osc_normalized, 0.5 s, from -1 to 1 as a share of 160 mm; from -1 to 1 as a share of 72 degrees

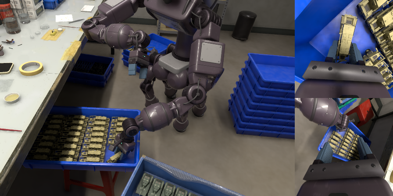R 666 160 789, 54 46 -70, 81 -7 58, 70. L 860 260 441, 35 -2 -94, -5 -100 0, 35. Camera 1254 757 1369, -57 -50 -65, -71 71 7

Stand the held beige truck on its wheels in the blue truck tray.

[0.000, 0.000, 0.000, 0.000, 0.000, 0.000, -0.48, -0.002, -0.002, -0.024, 0.000, 0.000, 0.000, 0.34]
